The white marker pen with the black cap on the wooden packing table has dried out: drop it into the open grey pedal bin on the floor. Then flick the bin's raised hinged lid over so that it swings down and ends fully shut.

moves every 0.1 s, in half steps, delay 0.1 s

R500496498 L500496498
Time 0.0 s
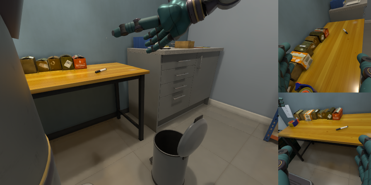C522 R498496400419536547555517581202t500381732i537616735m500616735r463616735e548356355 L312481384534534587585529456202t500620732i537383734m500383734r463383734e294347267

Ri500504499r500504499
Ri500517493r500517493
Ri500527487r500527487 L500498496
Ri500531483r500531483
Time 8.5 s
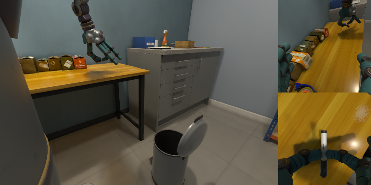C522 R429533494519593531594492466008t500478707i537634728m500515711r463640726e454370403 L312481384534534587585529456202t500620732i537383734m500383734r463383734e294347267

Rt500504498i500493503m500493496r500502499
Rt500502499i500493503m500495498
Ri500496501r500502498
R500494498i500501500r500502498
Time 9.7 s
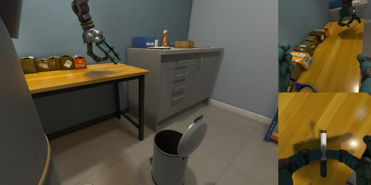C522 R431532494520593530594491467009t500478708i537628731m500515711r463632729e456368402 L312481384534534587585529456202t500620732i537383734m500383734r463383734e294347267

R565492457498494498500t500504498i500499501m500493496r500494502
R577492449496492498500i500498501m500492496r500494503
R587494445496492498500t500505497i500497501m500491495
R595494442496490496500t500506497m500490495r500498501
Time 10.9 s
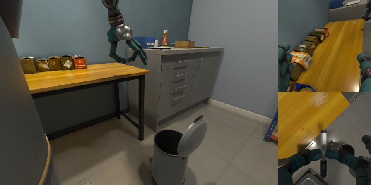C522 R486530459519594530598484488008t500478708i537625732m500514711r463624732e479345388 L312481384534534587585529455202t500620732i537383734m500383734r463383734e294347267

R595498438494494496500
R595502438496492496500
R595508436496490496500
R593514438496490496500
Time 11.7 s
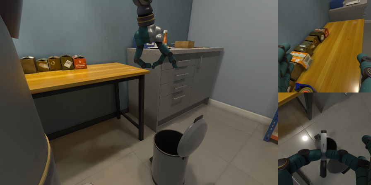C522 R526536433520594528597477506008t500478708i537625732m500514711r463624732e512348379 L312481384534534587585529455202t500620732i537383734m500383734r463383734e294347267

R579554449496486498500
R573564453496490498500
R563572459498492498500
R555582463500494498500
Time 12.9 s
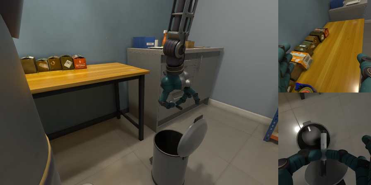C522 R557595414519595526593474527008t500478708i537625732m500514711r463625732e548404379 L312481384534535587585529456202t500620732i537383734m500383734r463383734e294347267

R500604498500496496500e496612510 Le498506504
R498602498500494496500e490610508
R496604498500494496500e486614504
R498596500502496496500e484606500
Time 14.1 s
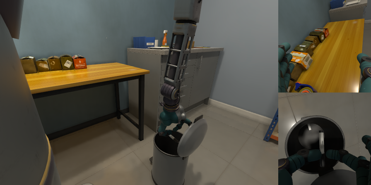C522 R557638414519594527589472535013t500475707i537625732m500517711r463625732e544445379 L312481384534535587585529456202t500620732i537383734m500383734r463383734e294347267

Rt500499500i500527485m500505500r500522488
Ri500523485r500521486
Ri500516487r500519486
Rt500501501i500511491r500515489
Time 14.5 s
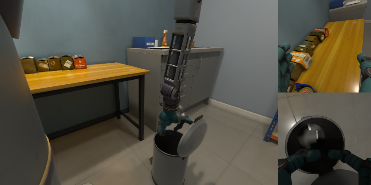C522 R557638414520594527589472535021t500474707i537654715m500523711r463651717e544445379 L312481384534535587585529456202t500620732i537383734m500383734r463383734e294347267

R500498500i500507494r500509493
hold
Rr500501499
Ri500504496r500501499
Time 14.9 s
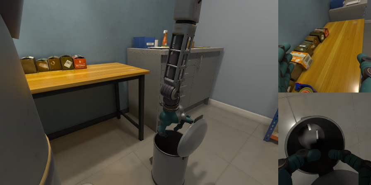C522 R557638414520594527589472535020t500474708i537660710m500523711r463663708e544445379 L312481384534535587585529456202t500620732i537383734m500383734r463383734e294347267

hold
R500492498t500497500m500503500
R504474492500502500500t500492500i500506495m500508500
R510452486t500491500m500509500
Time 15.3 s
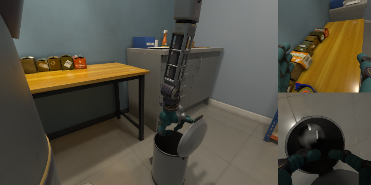C522 R557636414520594526589471535026t500472708i537661709m500526711r463664707e544443379 L313481384534535587585529456202t500620732i537383734m500383734r463383734e294347267

R514430478500504498500i500503497m500507500
R518414474498506498500
R520402470498506500500t500498500
R525398468498506500500
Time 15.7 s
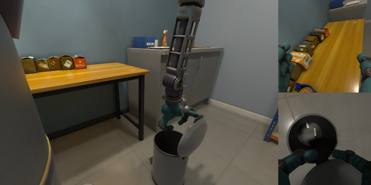C522 R561619409522594526590470531039t500465708i537664706m500533711r463664707e549426379 L312481384534534587585529456202t500620732i537383734m500383734r463383734e294347267

R525396466496506500500
R523396468496506500500
R525396466496506500500
R527398460496508500500
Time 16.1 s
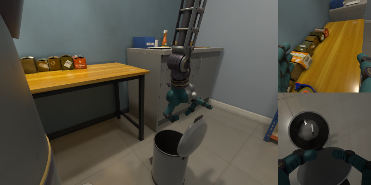C522 R566596402524594524591470528040t500465708i537664706m500533711r463664707e551403376 L312481384534534587585529456202t500620732i537383734m500383734r463383734e294347267

R535404453496508500500
R543414441496508500500
R551432429498508500500
R557452419498508500500
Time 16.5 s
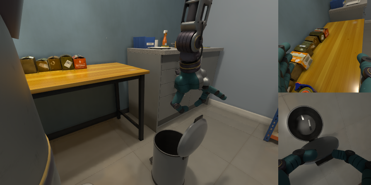C522 R574578390526594520592469523040t500465708i537664706m500533711r463664707e554385368 L312481384534534587585529455202t500620732i537383734m500383734r463383734e294347268

R563472413498506500500
R565488411498506500500
R565500409498508500500e549504431
R561512413498508500500
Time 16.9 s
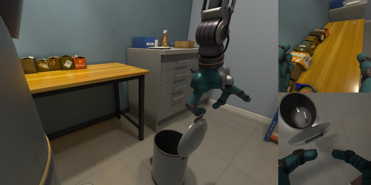C522 R588575371528595517593469519040t500465708i537664706m500533711r463664707e563382354 L312481384534534587585529455202t500620732i537383734m500383734r463383734e294347268

R549542431500506500500
R535572453500504498500
R514594478
R496600502
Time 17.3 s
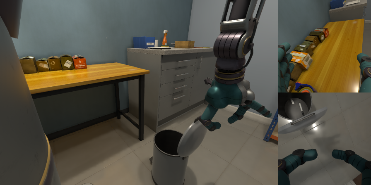C522 R596590361528595516594470516040t500465708i537665706m500533711r463664707e571396346 L312481384534535587585529456202t500620732i537383734m500383734r463383734e294347268

R478590526
R463572547 L498496496
R447538569
R435508583
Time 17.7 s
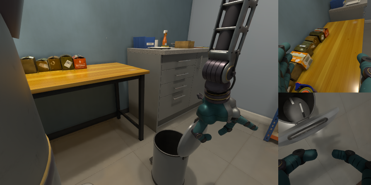C522 R589607370528595517594470516040t500465708i537664706m500533711r463664707e568413355 L313480384534535587585529456202t500620732i537383734m500383734r463383734e294347268

R433492591
R432492593
R434488593
R437478589
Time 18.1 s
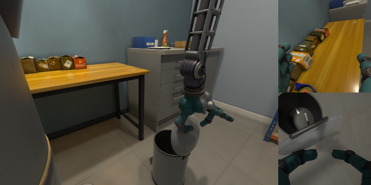C522 R575606389528594516594469516040t500465708i537664706m500533711r463664707e554412373 L312481384534535587585529456202t500620732i537383734m500383734r463383734e294347267

R445450575
R457422557t500498500m500502500
R471410538t500494505m500508507 L500496496
R482414522t500492511m500510512e470420510
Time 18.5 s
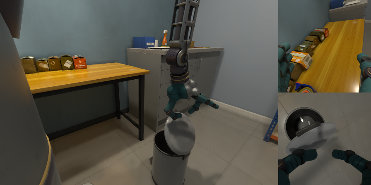C522 R566592402529594516594468516045t500463709i537664706m500536713r463664707e542398383 L312481384534535588585529456202t500620732i537383734m500383734r463383734e294347267

R490428514e478434502
R494444508t500495506m500502504
R494468504
Rt500499500
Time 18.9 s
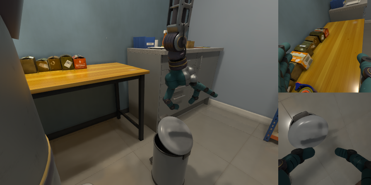C522 R564580405529594516594469516060t500455720i537664706m500543722r463664707e539387383 L312480384534534588585529456202t500620732i537383734m500383734r463383734e294347267

R500498498t500500499
Rt500502497
Rt500500499
hold
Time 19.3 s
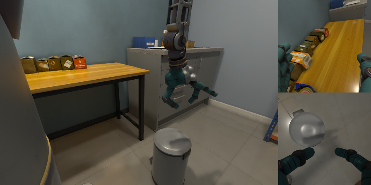C522 R564581405529594516594469516060t500455719i537664706m500543722r463664707e538387383 L313480384534535587585529456202t500620732i537383734m500383734r463383734e294347267

Rt500499501
hold
hold
hold
hold
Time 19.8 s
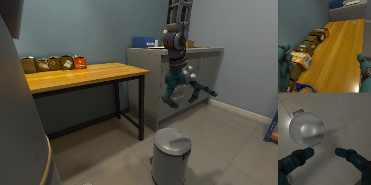C522 R564581405529594516594469516061t500454720i537664706m500543722r463664707e538387383 L313480384534535587585529456202t500620732i537383734m500383734r463383734e294347267

hold
hold
hold
hold
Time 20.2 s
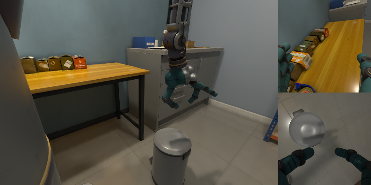C522 R564581405529594516594469516061t500454720i537664706m500543722r463664707e538387383 L313480384534535587585529456202t500620732i537383734m500383734r463383734e294347267

hold
hold
hold
hold
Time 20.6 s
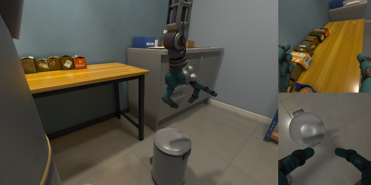C522 R564581405529594516594469516061t500454720i537664706m500543722r463664707e538387383 L313480384534535587585529456202t500620732i537383734m500383734r463383734e294347267

done
